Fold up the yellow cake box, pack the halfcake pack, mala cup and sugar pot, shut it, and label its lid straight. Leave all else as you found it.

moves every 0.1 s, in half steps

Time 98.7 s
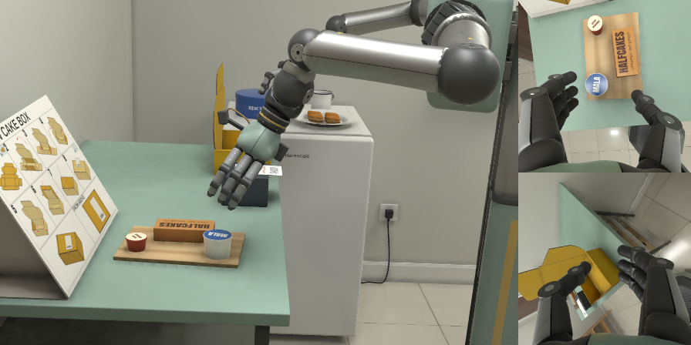C518 R510608772434569470556572542040t500470645i523528647m500528647r477528646e631539804 L487611556452588497519514597081t500551645i523451647m500452647r477451647e583545519

B502518490
B501507496
hold
hold
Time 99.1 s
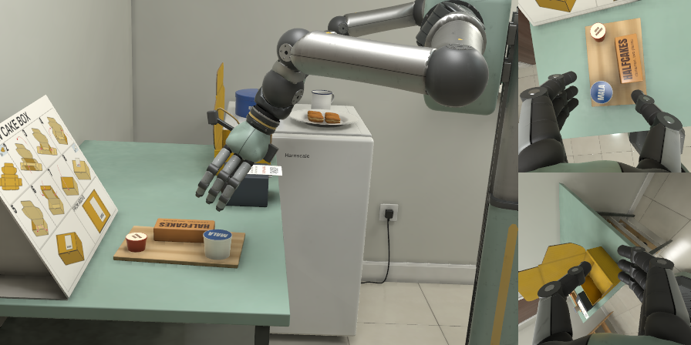C518 R510608771433569472557572540040t500470645i523528647m500528647r477528646e632539800 L484611555452588498521514597081t500551645i523451647m500452647r477451647e579545515

hold
hold
hold
hold
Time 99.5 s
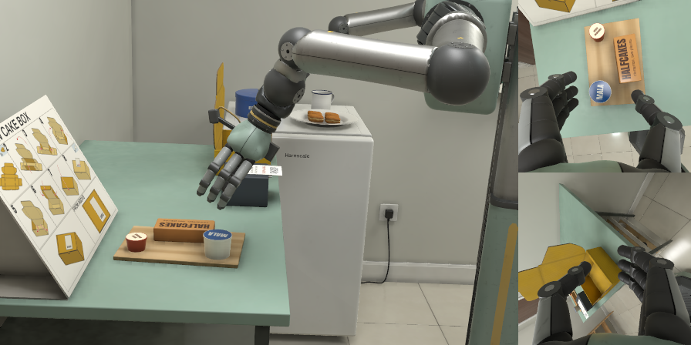C518 R510608771433569471557572540040t500470645i523528647m500528647r477528646e632539800 L484611555452588498521514597081t500551645i523451647m500452647r477451647e579545515

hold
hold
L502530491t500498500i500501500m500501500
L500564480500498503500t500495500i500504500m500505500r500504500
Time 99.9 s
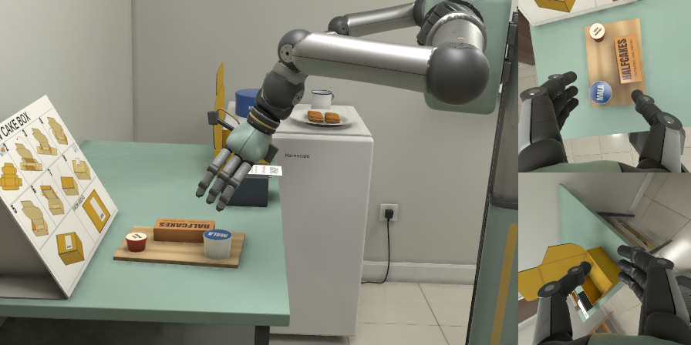C518 R510608771433569471557572540040t500470645i523528647m500528647r477528646e632539800 L484614555452588498521514597081t500551645i523451647m500452647r477451647e579545515

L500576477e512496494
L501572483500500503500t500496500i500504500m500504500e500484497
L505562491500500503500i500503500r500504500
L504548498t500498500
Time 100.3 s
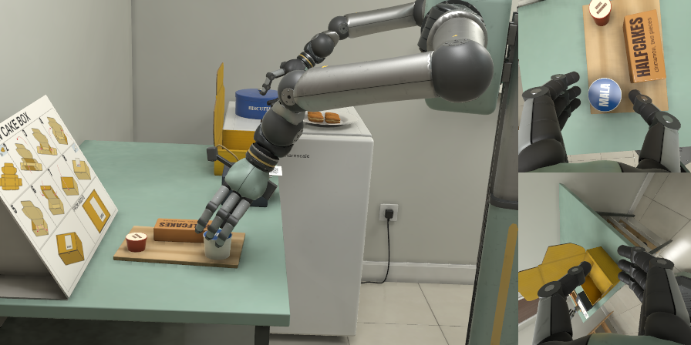C518 R510608771433569472557572540040t500470645i523528647m500528647r477528646e632539800 L483630551450587498520514597072t500546645i523456647m500456647r477455647e580544515

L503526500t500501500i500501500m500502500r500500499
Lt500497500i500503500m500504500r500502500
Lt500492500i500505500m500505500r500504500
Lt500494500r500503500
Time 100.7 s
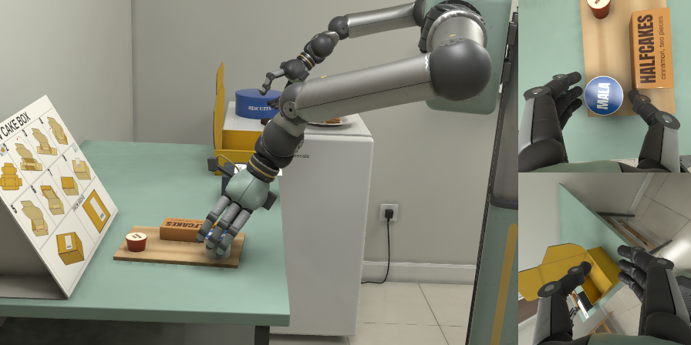C518 R510608771433569471557572540040t500470645i523528647m500528647r477528646e632539800 L484633551450587498520514597067t500544645i523458647m500459647r477458647e580544515

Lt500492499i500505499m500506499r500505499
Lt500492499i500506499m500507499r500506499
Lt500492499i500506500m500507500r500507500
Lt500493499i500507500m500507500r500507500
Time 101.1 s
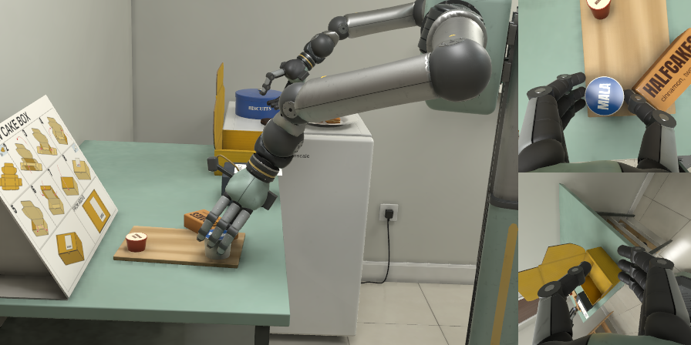C518 R510608771433569471557572540040t500470645i523528647m500528647r477528646e632539800 L483633551450587498520514597052t500536644i523465646m500466646r477464646e580544515

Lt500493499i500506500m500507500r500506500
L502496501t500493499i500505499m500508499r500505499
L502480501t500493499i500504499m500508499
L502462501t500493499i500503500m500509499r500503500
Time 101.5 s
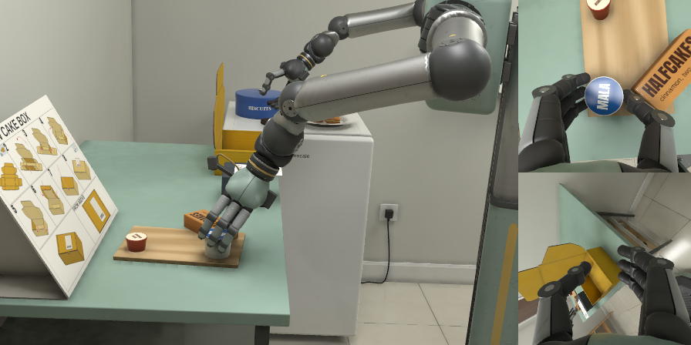C518 R510608771433569471557572540040t500470645i523528647m500528647r477528646e632539800 L483632551450587498520514597050t500534644i523471646m500466647r477470645e580544515

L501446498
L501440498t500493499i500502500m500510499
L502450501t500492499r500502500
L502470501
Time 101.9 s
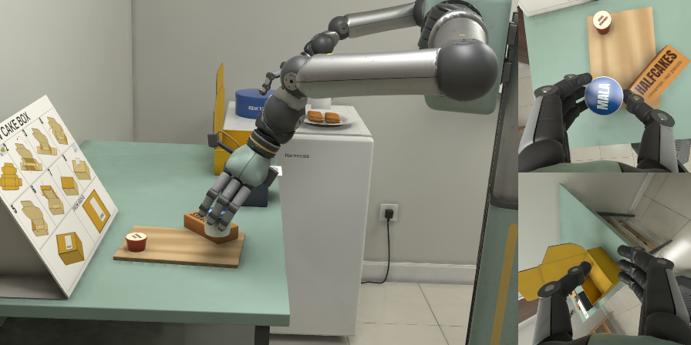C518 R510608771433569471557572540040t500470645i523528647m500528647r477528646e632539800 L483620551450586498520514597050t500534644i523473646m500466647r477472646e582543514

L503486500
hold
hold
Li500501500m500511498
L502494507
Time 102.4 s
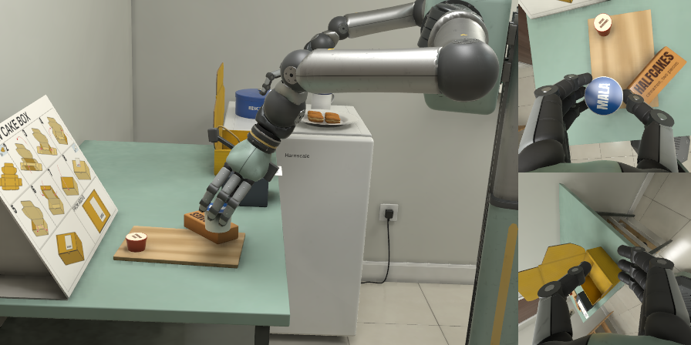C518 R510608771433569471557572540040t500470645i523528647m500528647r477528646e632539800 L484619551450587498520514597050t500533645i523474646m500466647r477472646e582543514

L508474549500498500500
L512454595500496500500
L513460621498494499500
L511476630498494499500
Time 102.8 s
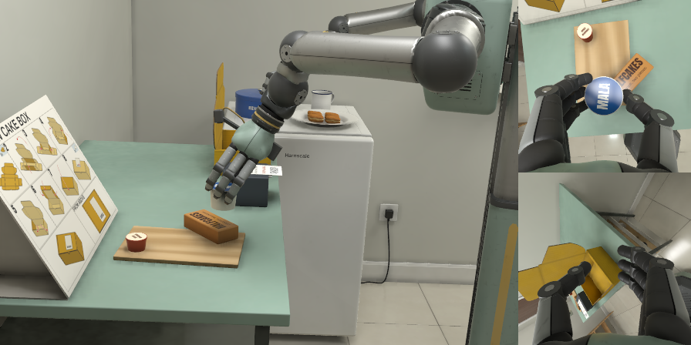C518 R510608771433569472557572540040t500470645i523528647m500528647r477528646e632539800 L485612568450587497517514597050t500534645i523474646m500466647r477472646e571540517

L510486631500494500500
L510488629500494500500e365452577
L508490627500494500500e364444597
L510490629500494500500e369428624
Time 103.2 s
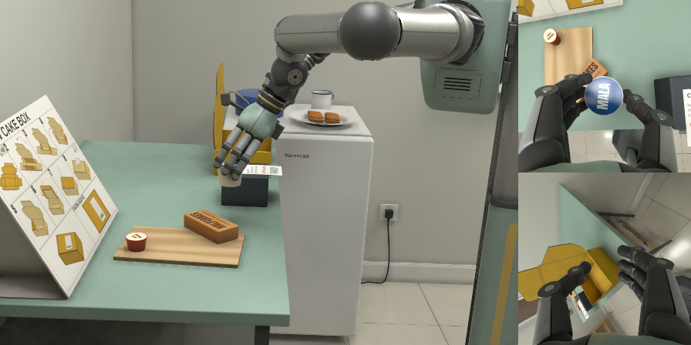C518 R510608771433569472557572540040t500470645i523528647m500528647r477528646e632539800 L487610597450587494514514598050t500534645i523474646m500466647r477472646e542530534

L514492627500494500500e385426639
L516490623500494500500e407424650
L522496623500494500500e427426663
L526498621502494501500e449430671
